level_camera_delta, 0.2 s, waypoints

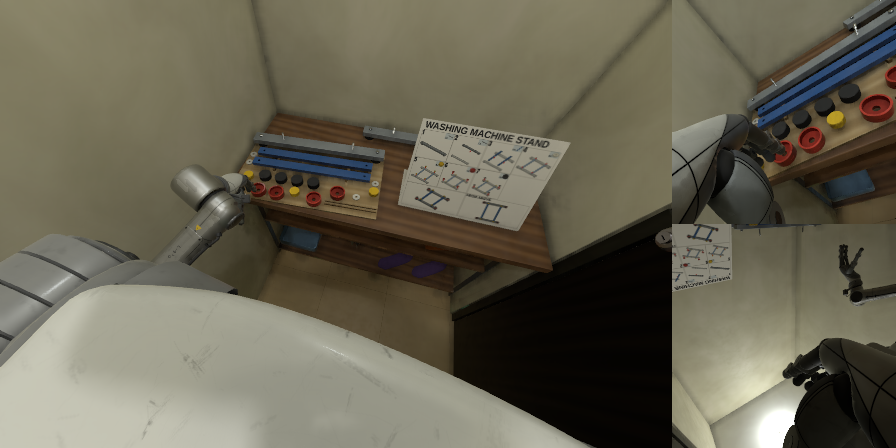R 281 527 -151, 49 -82 28, -60 -9 80, 104, tips 9 -10 133, 25 112 135, 7 113 135, -11 113 131. L -270 582 432, 0 100 0, 0 0 -100, 104, tips 9 10 133, 25 -112 135, 6 -113 135, -11 -113 131. Base. Camera 720, 0 85 53, 100 0 0

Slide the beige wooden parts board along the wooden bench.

R500500501t500500500i500500500m500500500r500500500 L502505503501500500500t500498501i500501500m500502500r500501500 B500500500
